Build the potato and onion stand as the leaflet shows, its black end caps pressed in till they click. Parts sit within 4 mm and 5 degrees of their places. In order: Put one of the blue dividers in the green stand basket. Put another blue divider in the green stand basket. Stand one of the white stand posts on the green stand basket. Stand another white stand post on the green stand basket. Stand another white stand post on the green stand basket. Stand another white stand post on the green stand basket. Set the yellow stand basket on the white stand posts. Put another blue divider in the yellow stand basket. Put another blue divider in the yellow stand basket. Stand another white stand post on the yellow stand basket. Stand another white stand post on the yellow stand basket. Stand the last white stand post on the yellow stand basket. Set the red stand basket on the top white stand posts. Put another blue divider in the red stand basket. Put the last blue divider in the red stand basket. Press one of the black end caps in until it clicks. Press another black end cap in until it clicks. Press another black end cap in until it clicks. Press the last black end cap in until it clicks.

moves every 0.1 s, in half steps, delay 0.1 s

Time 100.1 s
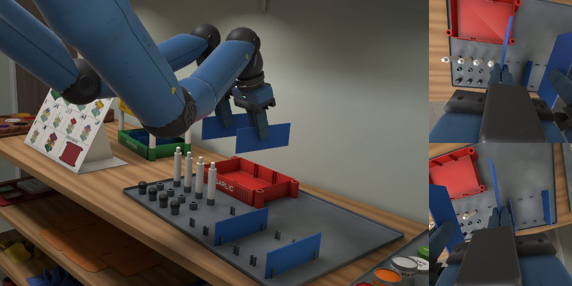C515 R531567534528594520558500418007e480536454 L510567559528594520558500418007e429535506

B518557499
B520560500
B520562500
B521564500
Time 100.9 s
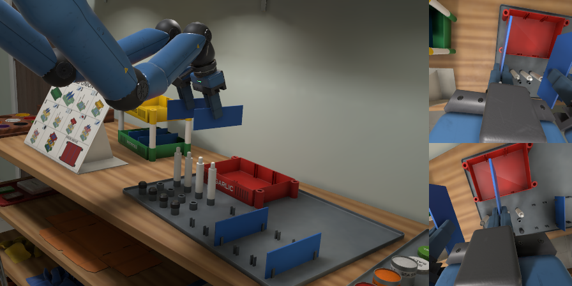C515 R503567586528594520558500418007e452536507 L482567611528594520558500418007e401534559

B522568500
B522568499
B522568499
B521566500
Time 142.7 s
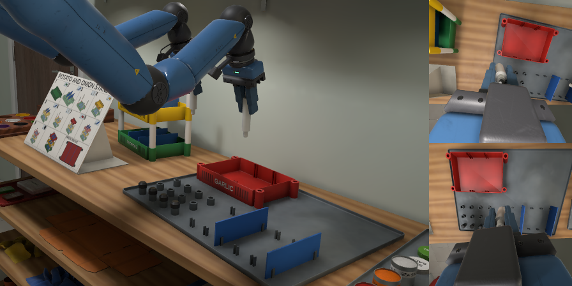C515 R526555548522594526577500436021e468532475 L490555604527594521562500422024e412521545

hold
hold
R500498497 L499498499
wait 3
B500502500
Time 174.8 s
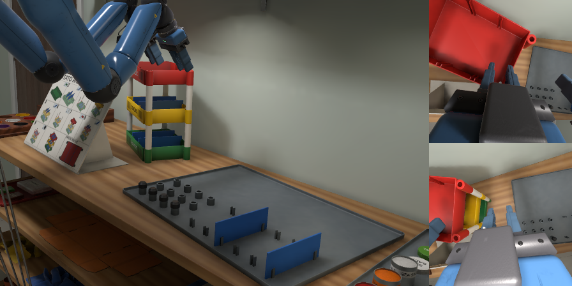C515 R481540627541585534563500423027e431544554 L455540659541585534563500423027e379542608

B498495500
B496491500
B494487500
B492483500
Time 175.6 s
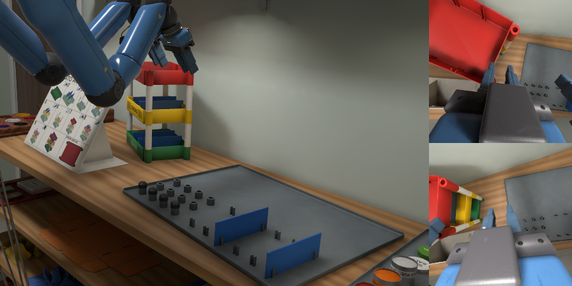C515 R487540613541585534563500422027e436544540 L461540645541585534563500422027e385542594

B484467499
B483464499
B482461499
B481458499
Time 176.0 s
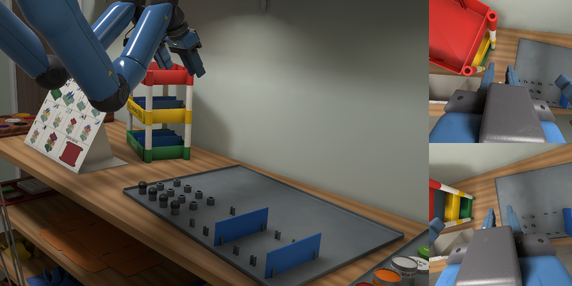C515 R493540596541585534563500422027e442544523 L467540628541585533563500422027e391542577

B480457499
B479455500
B478453500
B477452499
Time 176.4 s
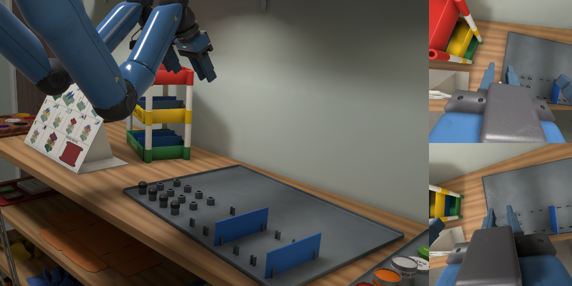C515 R501540575541585534563500422027e450544502 L475540607541585533563500422027e399542556

B477451499
B476449499
B476449499
B476449499
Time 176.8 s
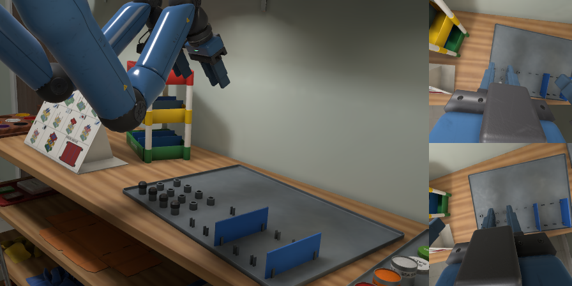C515 R510540552542585534563500422027e459544479 L484540583541585533563500422027e408542533

B476449499
B476449499
B477450499
B477451499
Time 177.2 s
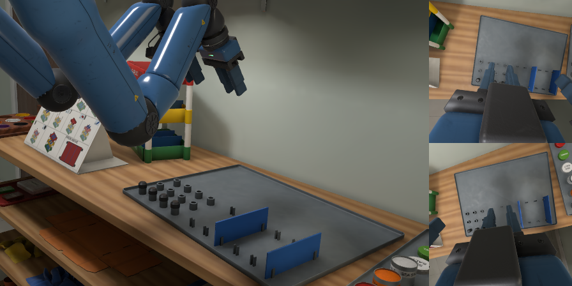C515 R519540528542585533562500422027e468544455 L494540560541585533562500422027e417542510

B477452499
B478453499
B479455499
B480457499
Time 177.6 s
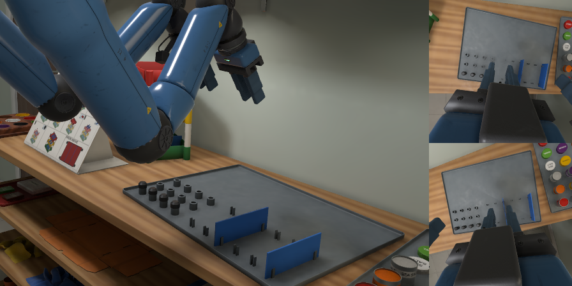C515 R527540505542585533562500422027e476544433 L502540537541585533562500422027e425542488

B481459500
B482461500
B483464499
B484467499
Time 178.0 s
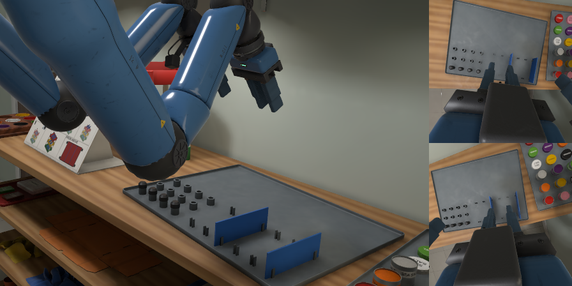C515 R534540487542585533562500422027e482544415 L509540519541585533562500422027e432542470

B486470499
B488473500
B489477500
B490481500
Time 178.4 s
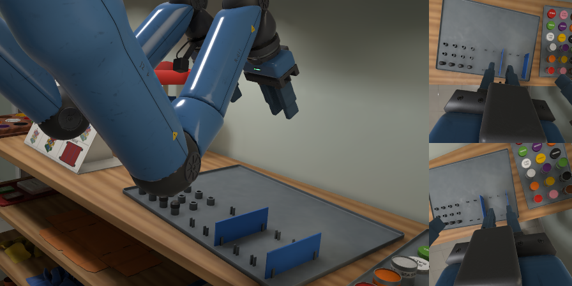C515 R539540474542585533562500421027e487544402 L514540506541585533562501421027e436542457

B492484499
B494487499
B496491500
B498495500
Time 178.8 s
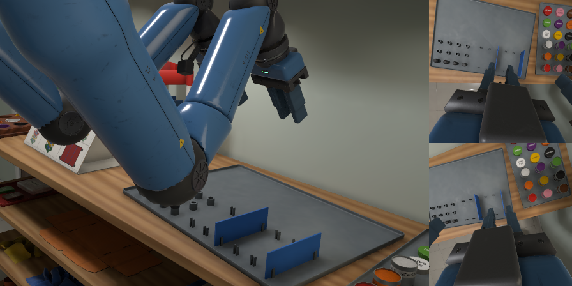C515 R541540468542585533562500421027e489544396 L516540500541585533562500421027e439542451

hold
hold
hold
hold
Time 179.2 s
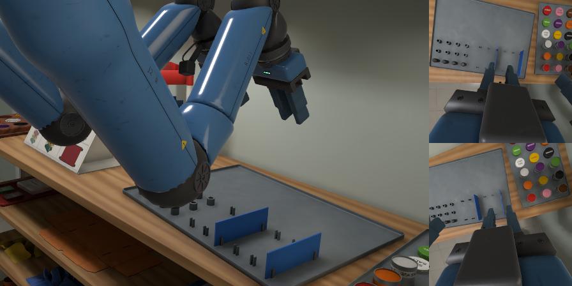C515 R541540468542585533562500421027e489544396 L516540500542585533562500421027e439542451

hold
hold
hold
hold
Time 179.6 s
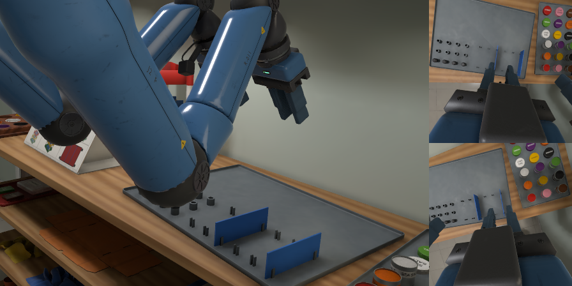C515 R541540468542585533562500421027e489544396 L516540500542585533562500421027e439542451

hold
R499520501 L499520501
R500546500 L500546500
R501574501 L501574501
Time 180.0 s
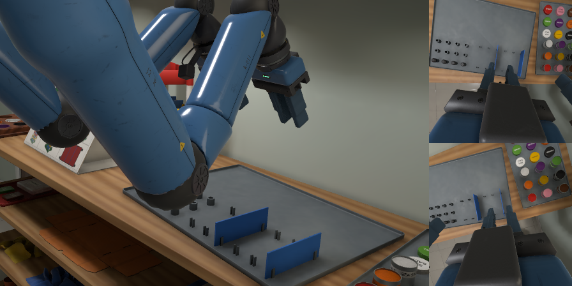C515 R541545468542585533562500421027e488546394 L516545500541585533562500421027e437544449

R503596503 L503596503
R503606503 L502606504
R500608503 L500608503
R500608503 L500610503499498499500
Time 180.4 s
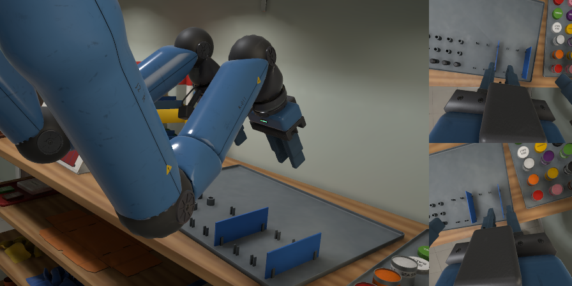C515 R542568469542585533562500421027e484552385 L517568501541585533562501421027e429551445

R500608503500498500500 L502608504
R503606503 L502606504
R503602503 L501604501
R501582501 L501582501
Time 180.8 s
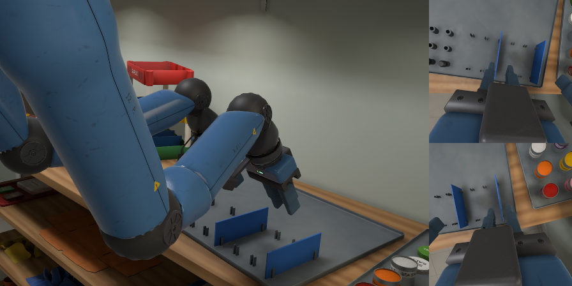C515 R543592469542585533562500422027e482555380 L517592502541585533562500422027e425554443

R500556500 L501554501
R499526501 L500526500
hold
hold
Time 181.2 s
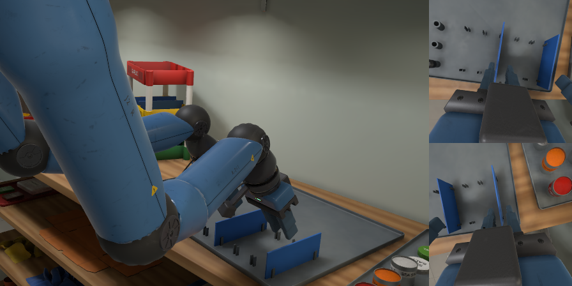C515 R543600470542585533562500422027e481556380 L517600502541585533562500422027e424554442

L500498500
hold
hold
R501500501
L500500503
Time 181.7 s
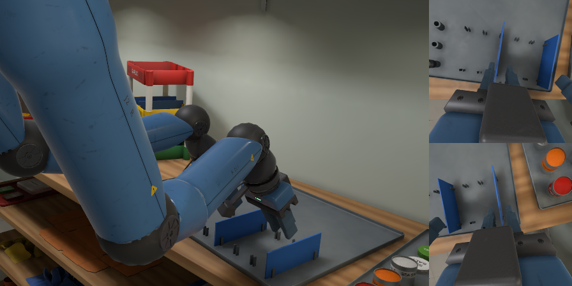C515 R543599470542585533562500422027e481556380 L517600502541585533562500422027e424554442

hold
L500498500
hold
R500500500
R506512508 L507512507
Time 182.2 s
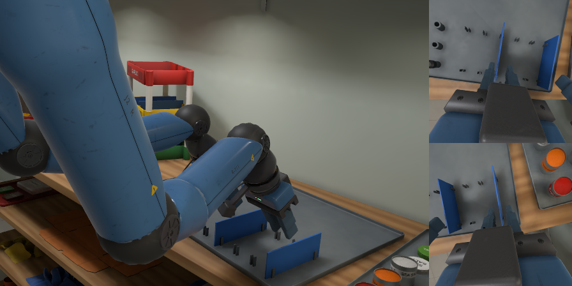C515 R543599470542585533562500422027e481556380 L517599502542585533562500422027e424554443

R521532522 L519532518
R528550529 L525552526500498500500
R529564530 L528564529
R524560525 L522560523
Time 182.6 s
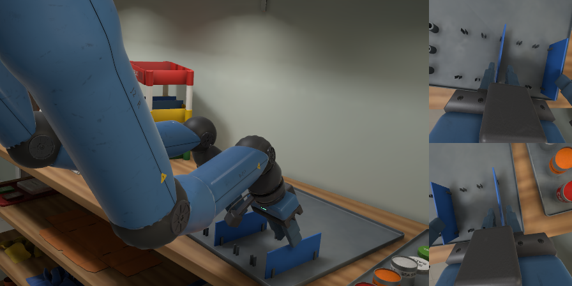C515 R548610476542585533562500422027e486551386 L522610507541585533563500422027e430550447

R515540514500498500500 L512540514
R504520504 L503520506
R499506499500500500500 L499506501
hold
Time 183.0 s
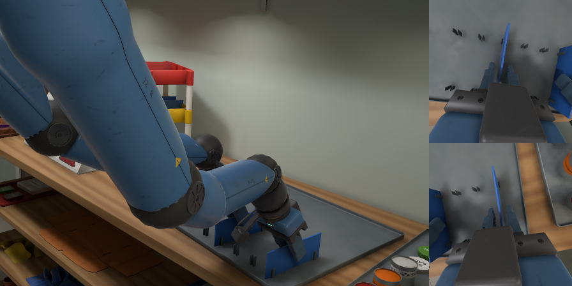C515 R550616478541585533563500422027e488549390 L524616509541585533563500422027e434547449

hold
R500500500500500500473 L500500500500500500473
hold
hold
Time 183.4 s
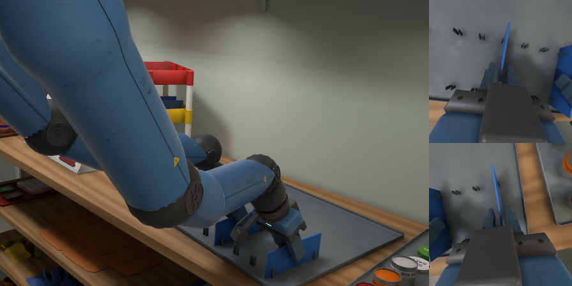C515 R550616478541585533563500422027e488549390 L524616509541585533563500422027e434547449

hold
hold
hold
hold
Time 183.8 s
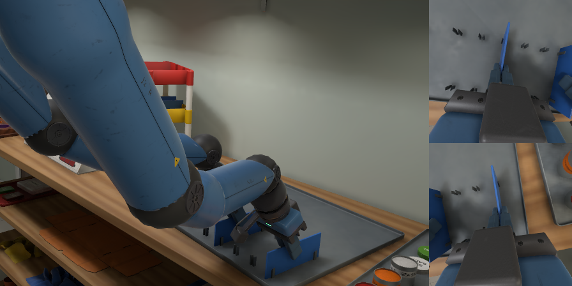C515 R550616477541585533563500422007e488549390 L524616509541585533563500422007e434547449

hold
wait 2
R500486500 L500486500
R500472500 L500472500
R500456500 L499456499
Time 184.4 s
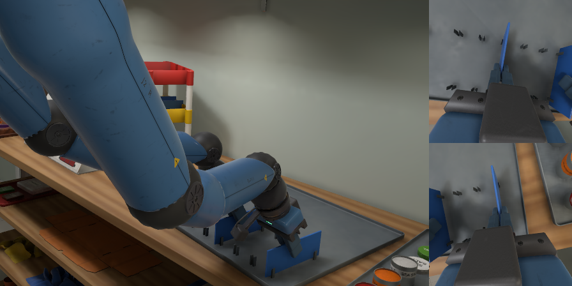C515 R550613478541585533563500422007e488549389 L524613509541585533563500422007e433547449

R500446500 L499446499
R500448503500502500500 L503448500500502500500
R502452504500504500500 L509452502500504500500
R506434508500506500500 L514434505500506500500
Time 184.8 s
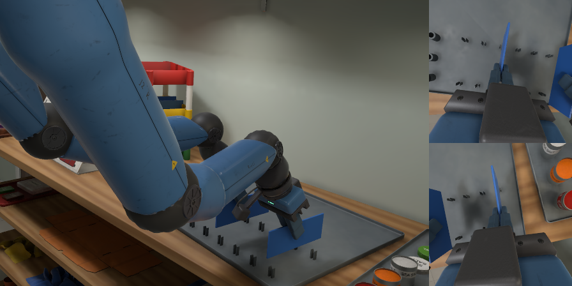C515 R550602478542585532562500421007e487549389 L525602509542585533561500421007e432548449

R508414512500508500500 L519414506500510500500
R508404512500510500500 L519406506500510500500
R508402512500512500500 L519402506500510500500
R505402513500512500500 L519402506500510500500
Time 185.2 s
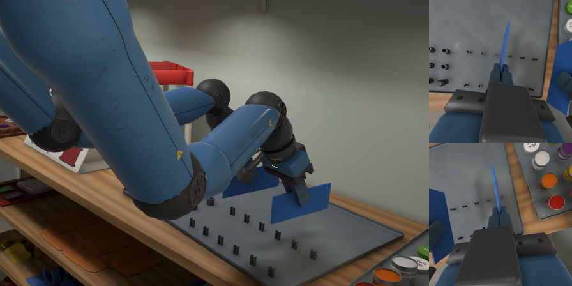C515 R552582481544585530556500417007e489546394 L529582511544585529556500417007e436544452

R505402513500510500500 L519400506500510500500
R508402512500510500500 L519402506500510500500
R508402512500510500500 L520402508500510500500
R506402514500510500500 L521402506500510500500
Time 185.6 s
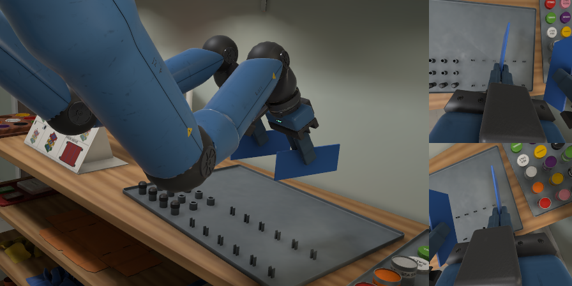C515 R553560484546585526549500413007e492538401 L533560513546585526549500413007e442536457

R508402512500510500500 L519402506500510500500
R508404512500510500500 L517404505500510500500
R506408511500510500500 L517408505500510500500
R503428508499508499500 L514428505500508500500
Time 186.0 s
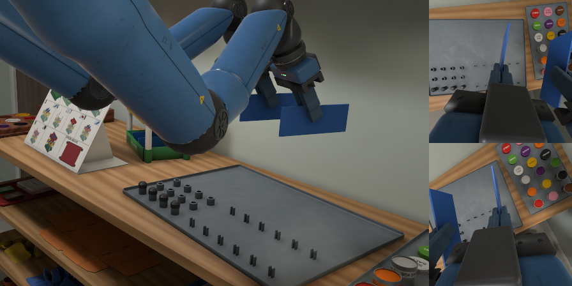C515 R555539486548585523542501409007e495527410 L538539514548585522542500409007e449525462

R503452506 L507450504
R503476503500502500500 L504476501501502499500
L503492500
hold
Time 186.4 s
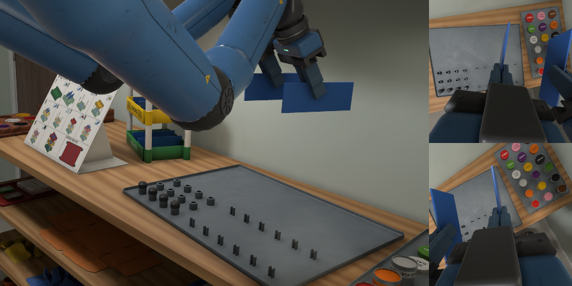C515 R555532487548585521540500408007e496523413 L539532514549585522540500408007e451521463

R499500499
hold
B501503500
B502508500
B503514500
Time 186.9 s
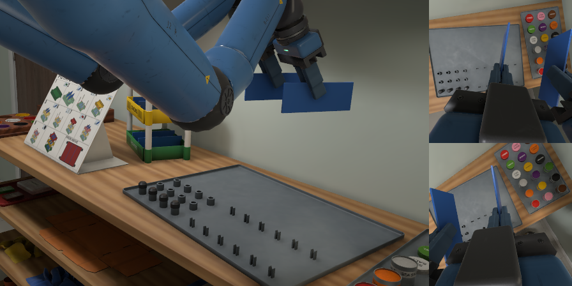C515 R555532488548585521540500408007e496523414 L538532515549584522540501408007e451521465

B505519500
B507524500
B508530500
B509535499
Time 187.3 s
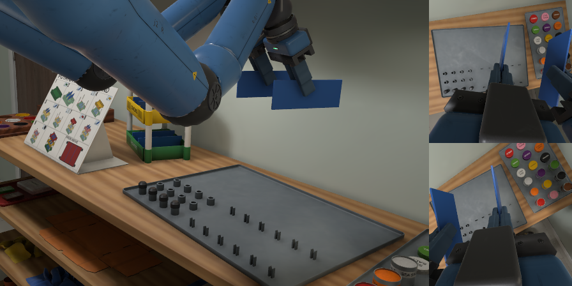C515 R549532498548585521540500408007e490523424 L533532525549584522540500408007e445521474

B511539499
B512544500
B513549500
B514552499
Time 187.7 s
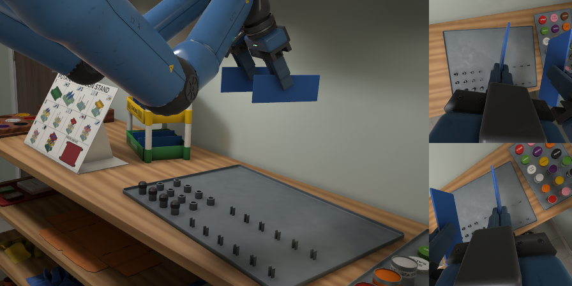C515 R540532515548585521540500408007e480523441 L523532542549584522540500408007e435521492

B515555499
B515559500
B516562500
B517564499
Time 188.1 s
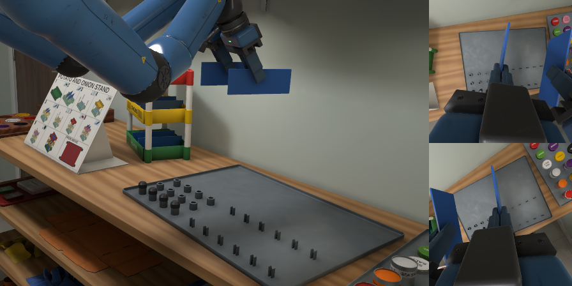C515 R526532538548585521540500408007e467523464 L510532565549584522540500408007e422521515

B518566499
B518568499
B519569499
B519570500
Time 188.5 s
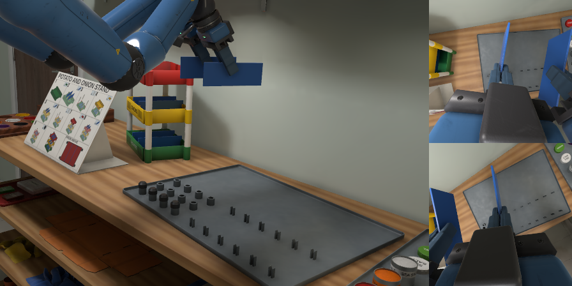C515 R511532565549585521539500408007e452523491 L495532592549584521540500408007e407521542

B519570500
B518569499
L499498499 B518569499
B518568499
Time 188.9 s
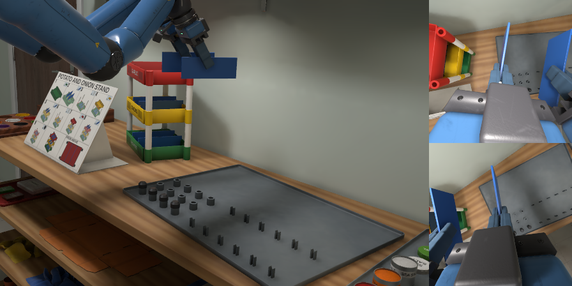C515 R495533593549585521539500408007e436523519 L479532620549584521539500408007e391521570

B518567499
B517564500
B517562500
B516559499
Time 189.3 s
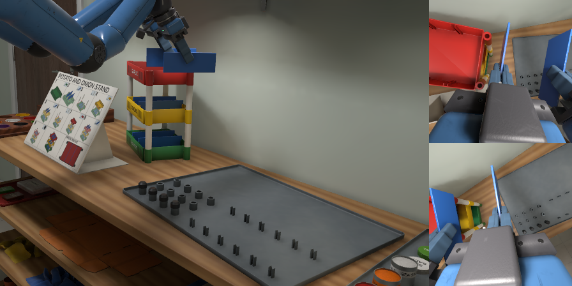C515 R481532619549585521539500408007e421523545 L465532646549584521539500408007e377521596

B515556499
B514552500
B513548500
B511544500
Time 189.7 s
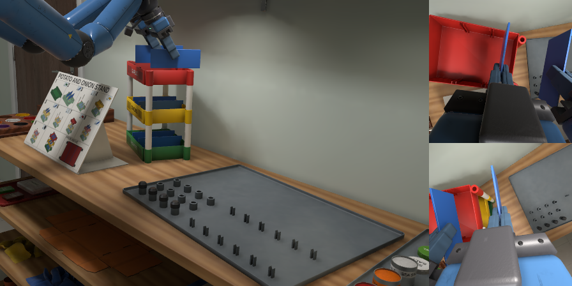C515 R469532640549585520539500408007e410523566 L453532667549584521539500408007e365521617

B510540499
B509535499
B508530500
L501498496 B507524500
